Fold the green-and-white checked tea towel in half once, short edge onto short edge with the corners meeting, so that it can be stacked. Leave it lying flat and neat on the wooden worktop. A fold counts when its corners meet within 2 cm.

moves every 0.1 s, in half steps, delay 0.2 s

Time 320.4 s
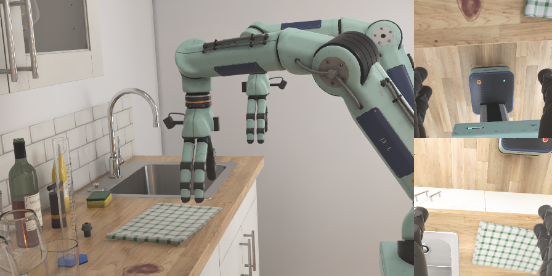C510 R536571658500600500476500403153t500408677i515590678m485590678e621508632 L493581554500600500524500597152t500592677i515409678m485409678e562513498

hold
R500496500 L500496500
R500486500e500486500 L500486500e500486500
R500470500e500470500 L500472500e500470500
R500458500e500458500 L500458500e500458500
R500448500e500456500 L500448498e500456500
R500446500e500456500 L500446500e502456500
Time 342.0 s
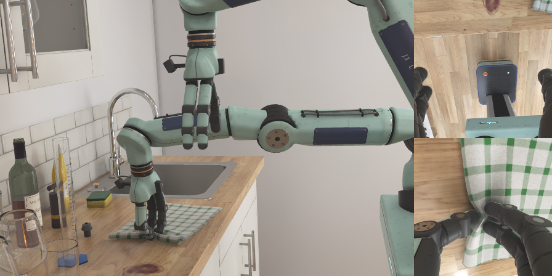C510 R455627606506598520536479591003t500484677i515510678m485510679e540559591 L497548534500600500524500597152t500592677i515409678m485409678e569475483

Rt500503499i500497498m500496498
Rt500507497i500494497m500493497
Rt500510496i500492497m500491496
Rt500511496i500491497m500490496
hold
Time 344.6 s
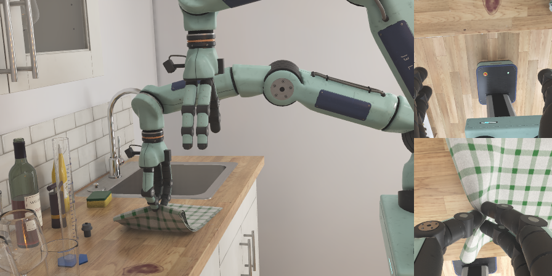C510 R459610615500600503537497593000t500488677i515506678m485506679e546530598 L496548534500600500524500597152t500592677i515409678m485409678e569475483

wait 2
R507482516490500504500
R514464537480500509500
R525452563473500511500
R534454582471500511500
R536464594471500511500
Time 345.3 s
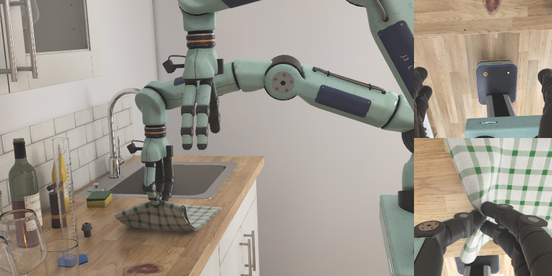C510 R460607618497600496537505593000t500488677i515506678m485506679e549525602 L496548534500600500524500597152t500592677i515409678m485409678e569475483

R538478600471500513500
R542498602469500513500
R541514604469500511500
R540530600469500511500
R538544596471500511500
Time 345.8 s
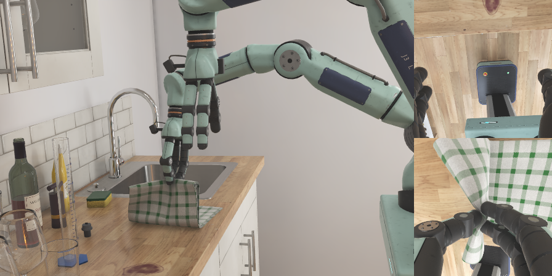C510 R470599642486595471535532588000t500488677i515506678m485506679e559516627 L496548534500600500524500597152t500592677i515409678m485409678e569475483

R536556588473500511500
R533564580475500511500
R527566567478500509500
R522562555482500507500
R514552539486500505500
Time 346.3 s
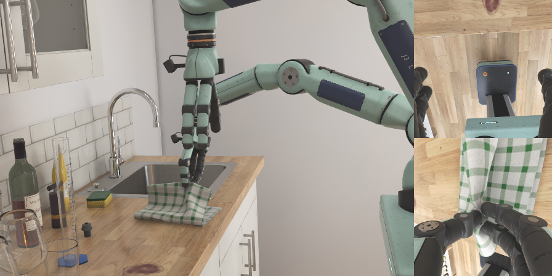C510 R479611665478583448530556577000t500488677i515506678m485506679e565533651 L496548534500600500524500597152t500592677i515409678m485409678e569475483

R511542525488502505500
R506524510
hold
hold
hold
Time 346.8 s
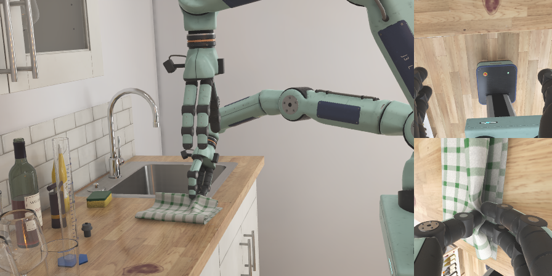C510 R483623675473574438528567569000t500488677i515506678m485506679e567552660 L496548534500600500524500597152t500592677i515409678m485409678e569475483

hold
hold
R498500498
hold
hold
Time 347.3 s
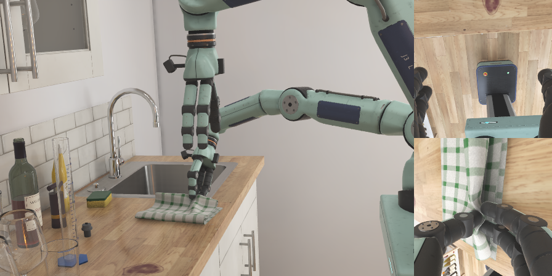C510 R483623675473574439528567569000t500488677i515506678m485506679e567552660 L496548534500600500524500597152t500592677i515409678m485409678e569475483

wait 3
Rt500509496i500494497m500492497
R500500502500498500500t500503497i500501498m500499498
R502496506502498498500t500491500i500513500m500513500
R504492510506500496500t500483500i500519500m500518499
R505482512514500495500t500482501i500522501m500521500
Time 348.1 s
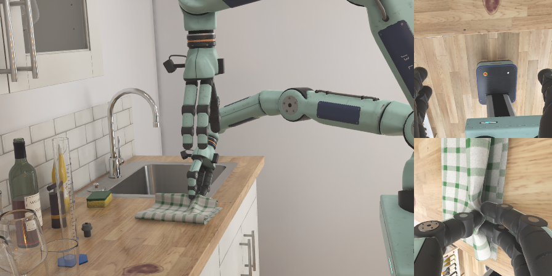C510 R483623674473574439527567569000t500488677i515506678m485506679e567553660 L496548534500600500524500597152t500592677i515409678m485409678e569475483

R502472510520500491500i500514500m500515500
R484460497525500487500t500496500
R469456485527498487500m500503500
R473470485518498491500
hold
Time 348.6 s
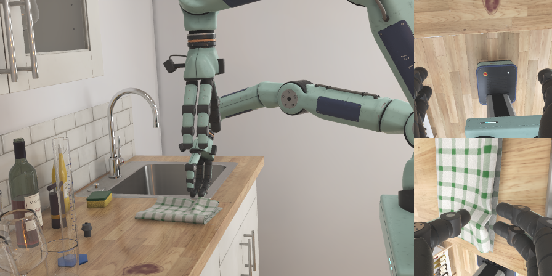C510 R482618677479584449531555578036t500470677i515528678m485528678e565546656 L497548534500600500524500597152t500592677i515409678m485409678e569475483

R500502500
hold
R496498498502500500500
R478496495510500500500
R460496492518502501500
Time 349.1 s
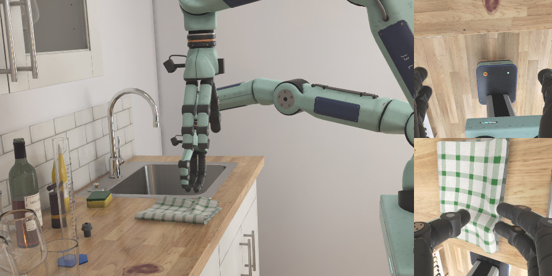C510 R479614675483588456533547582036t500470677i515529678m485528678e562545652 L497548534500600500524500597152t500592677i515409678m485409678e569475483

R450498492522504501500
R446498490524504501500
R441512487528504503500
R439528483528504503500
R456544488520504503500
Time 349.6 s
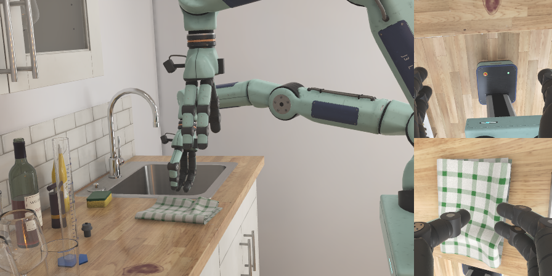C510 R469614674482594470534534587036t500470677i515529678m485528678e557549646 L496548534500600500524500597152t500592677i515409678m485409678e569475483

R480552497512502501500
R494534502
R500510502
R504474500496500502500
R514452497492500500500
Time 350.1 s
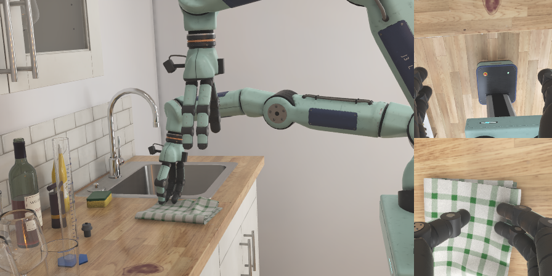C510 R461624672481597485536521591036t500470677i515529678m485528678e552553639 L496548534500600500524500597152t500592677i515409678m485409678e569475483

R543454486486496489500
R567468475483494481500
R563484477487494485500
R547492482
R537498484
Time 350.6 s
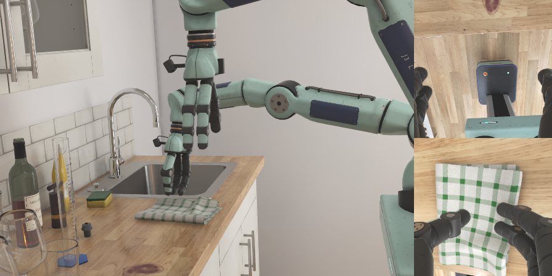C510 R468615669487596477536526590036t500470677i515529678m485528678e554544640 L496548534500600500524500597152t500592677i515409678m485409678e569475483

R535500486
R533500485
R535500488
R545506482
R557514475
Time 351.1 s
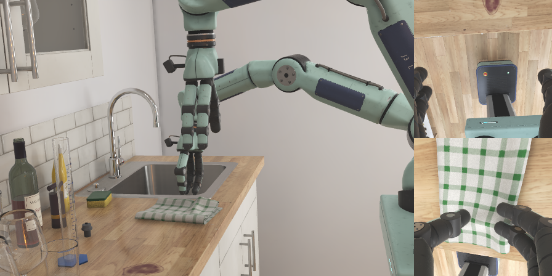C510 R479615665489596474535528589036t500470677i515529678m485528678e560525638 L496548534500600500524500597152t500592677i515409678m485409678e569475483

R561520473
R543534480
R520546491
R506536498
hold
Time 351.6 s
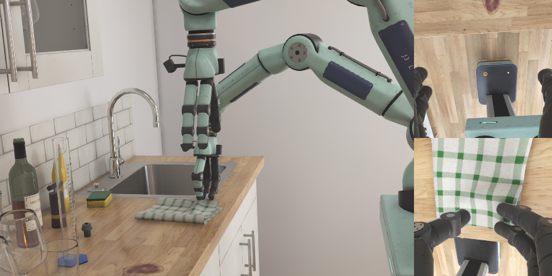C510 R491619659489596474535528589036t500470677i515529678m485528678e567512637 L497548534500600500524500597152t500592677i515409678m485409678e569475484

hold
hold
hold
R498480500502500498500t500498499i500502500m500502500
R496456502506502498500t500495499i500505500m500507500
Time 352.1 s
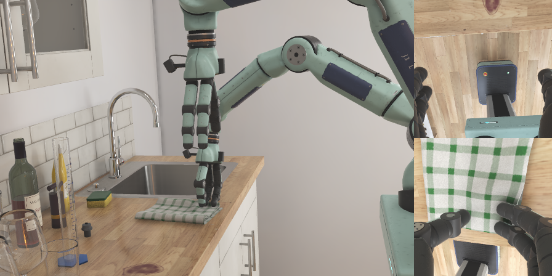C510 R492624659489596474535528589036t500470677i515528678m485528678e566514637 L497548534500600500524500597152t500592677i515409678m485409678e569475483

R486428505510502498500t500491500i500508500m500510500
R475412511510500498500t500489500i500511500m500511500
R461410518512500499500t500489500i500512500m500511500
R451420524512500499500t500489500i500512500m500511500
R449440524510500496500t500489500i500512500m500512500
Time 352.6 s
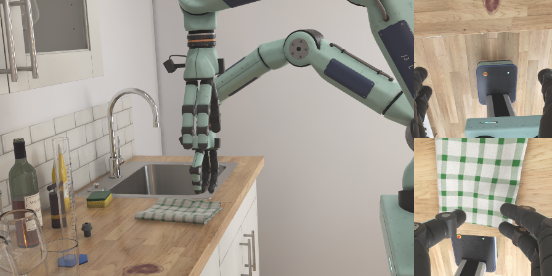C510 R489610660490597480536522591051t500462676i515536678m485537678e567509633 L496548534500600500524500597152t500592677i515409678m485409678e569475483

R453458524508502498500t500488500i500512500m500512500
R455470524508502498500t500488500i500512500m500512500
R461474522t500488500i500512500m500512500
R469482517504500500500t500488500i500512500m500512500
R473488515504500500500i500509500
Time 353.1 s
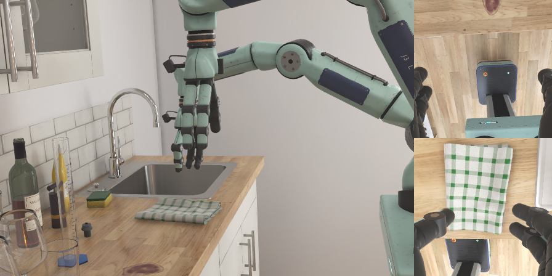C510 R477595667492599489537514592086t500445676i515553678m485553678e560518631 L496548534500600500524500597152t500592677i515409678m485409678e569475483

R480492509504500500500
R488498503t500498500
Rm500501500
hold
hold
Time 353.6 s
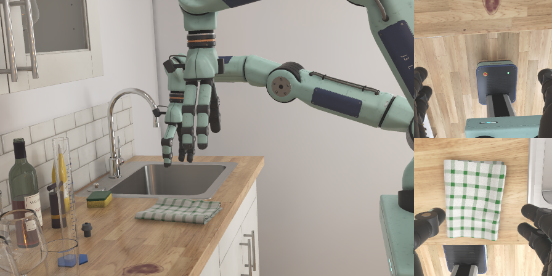C510 R471591670492599492537510592109t500434676i515565678m485565678e554533634 L496548534500600500524500597152t500592677i515409678m485409678e569475483

hold
hold
hold
hold
hold
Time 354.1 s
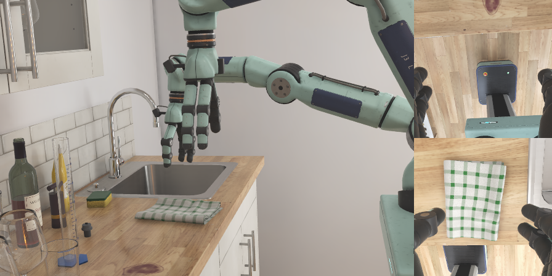C510 R471592670492599492537510592110t500433676i515565678m485565678e554533634 L496548534500600500524500597152t500592677i515409678m485409678e569475483

hold
hold
hold
hold
hold
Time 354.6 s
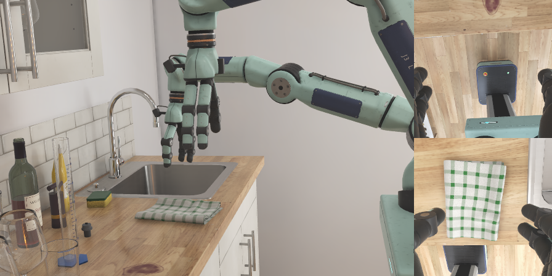C510 R471592670492599492537510592110t500433676i515565678m485565678e554533634 L496548534500600500524500597152t500592677i515409678m485409678e569475483

done
